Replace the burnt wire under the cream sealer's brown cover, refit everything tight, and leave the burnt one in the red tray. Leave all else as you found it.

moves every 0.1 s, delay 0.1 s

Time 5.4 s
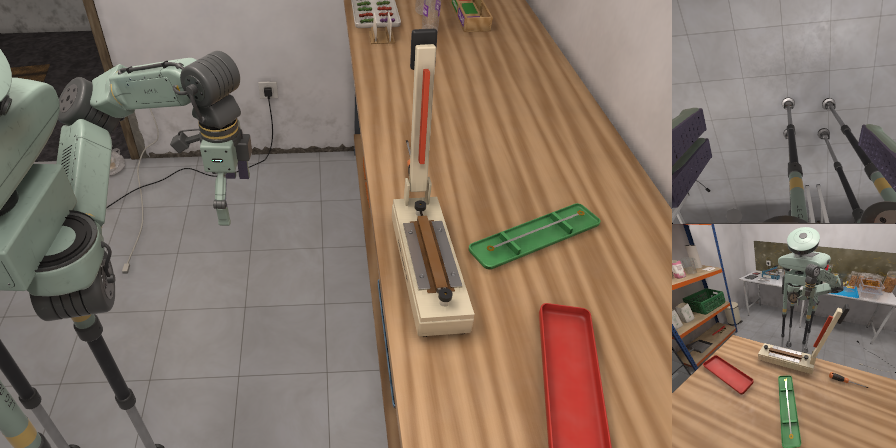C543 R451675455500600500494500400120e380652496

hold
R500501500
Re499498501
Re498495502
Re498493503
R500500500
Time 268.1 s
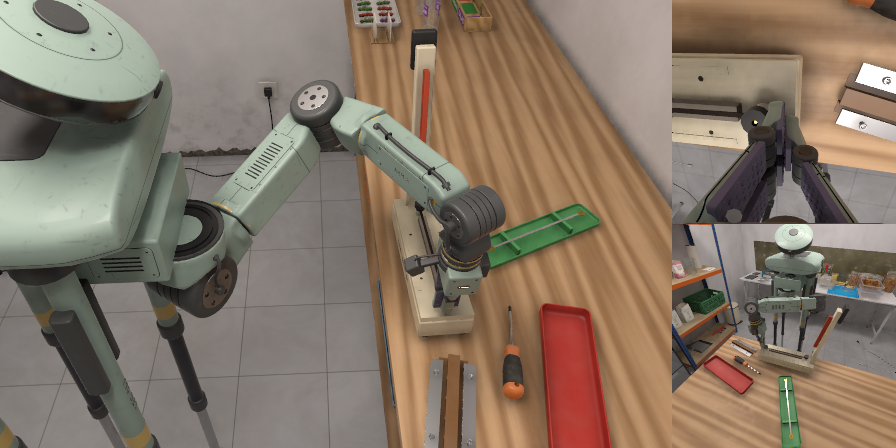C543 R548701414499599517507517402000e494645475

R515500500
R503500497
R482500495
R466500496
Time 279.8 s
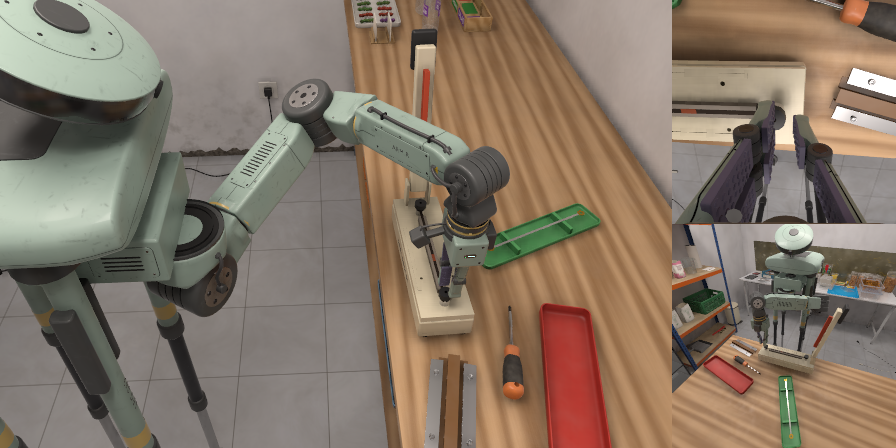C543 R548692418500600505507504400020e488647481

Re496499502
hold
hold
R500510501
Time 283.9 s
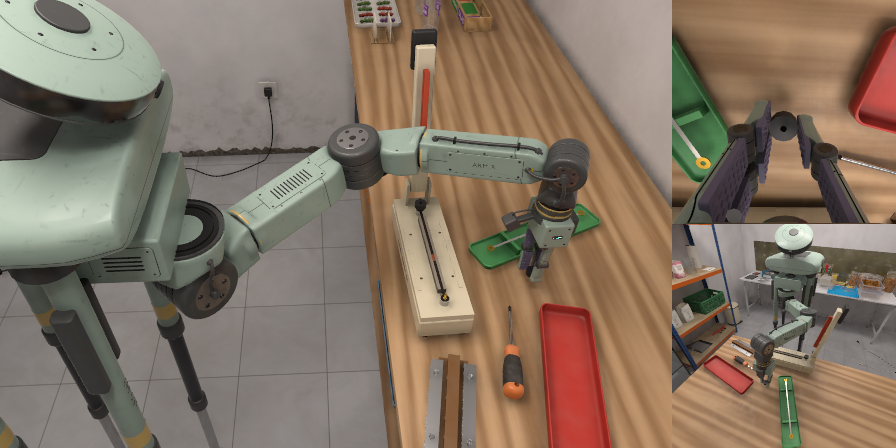C543 R594713443500600500507500400022e508662468

R499515500
R500507499
R500503500500499500511
hold
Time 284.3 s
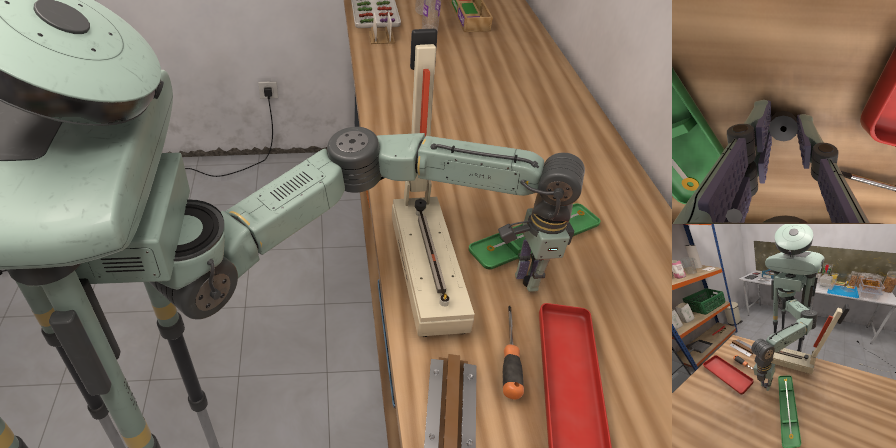C543 R594718443500600500507500400022e508665469

hold
hold
hold
hold
R500488500
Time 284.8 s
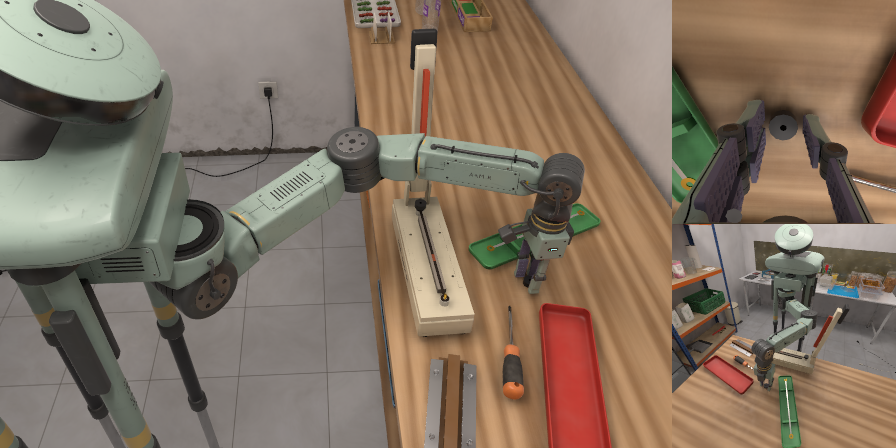C543 R594718443500600500508500400034e508665470

R498476501500499500500
R489466506502491500500
R478462514504481500500e483475511
R466467523505470500500e471474520
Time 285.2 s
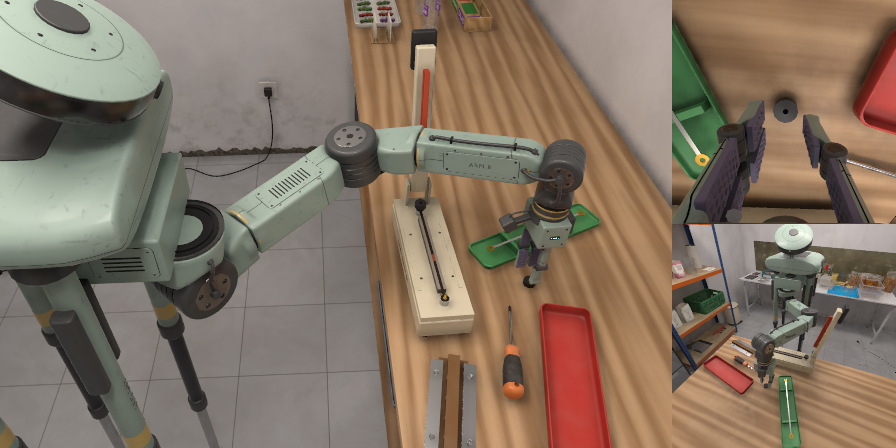C543 R592709444500600502514501401034e506661470

R457474529506462499500e462476525
R453478532507459497500e456476526
R452480531507459497500e456477522
R452482531507459496500e456478518
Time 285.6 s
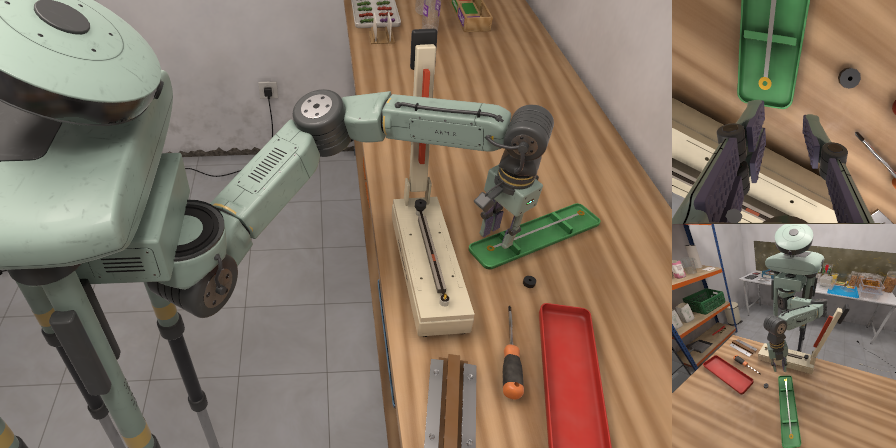C543 R575697456500599511562508422034e490649480

R453485532508459495500e454478514
R452490532508458493500e452479512
R454497530507460493500e455491513
R464502524506469494500e466504513
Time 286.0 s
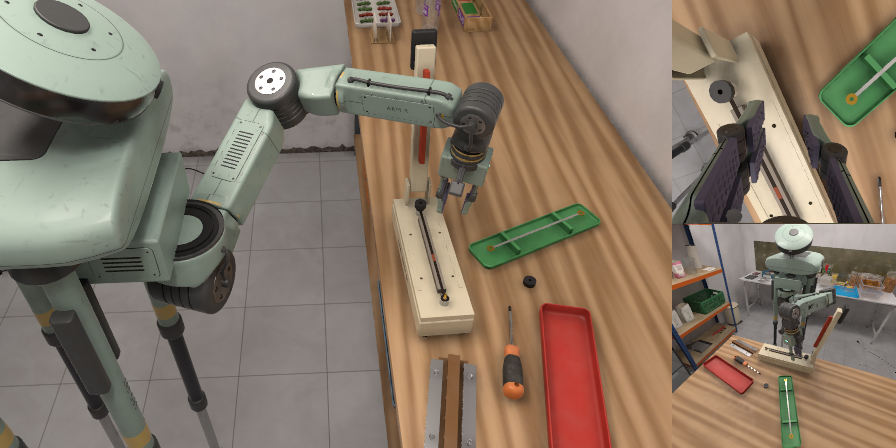C543 R551690471499597524598506480034e465639489

R476504517504479496500e478507509
R488502509502489498500
hold
hold
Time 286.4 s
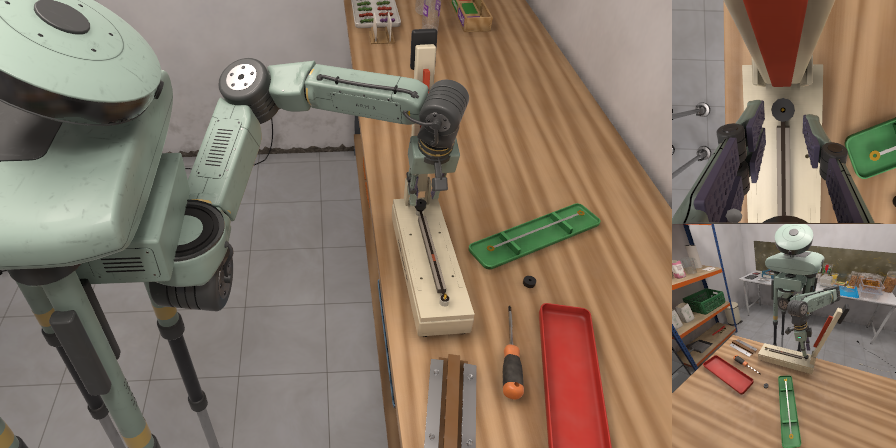C543 R543691477498596528600500507034e459641491

hold
hold
R500509502
R500518504
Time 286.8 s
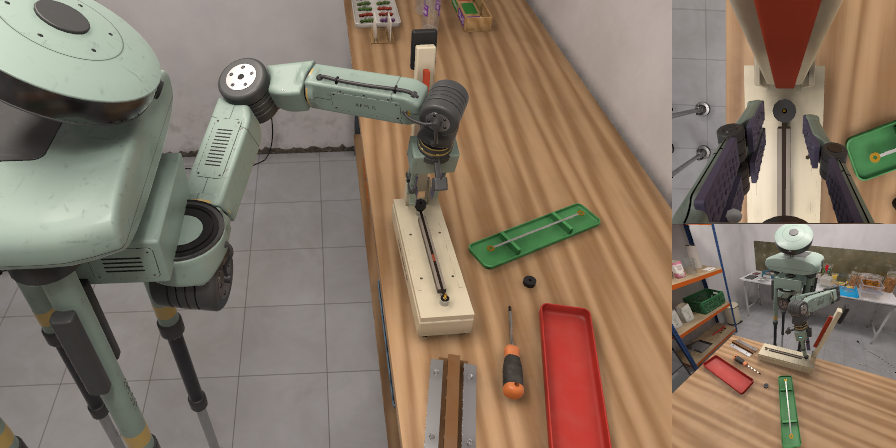C543 R543691478498596528600500507034e459641491

R500520505
R500515504
R500508502
hold
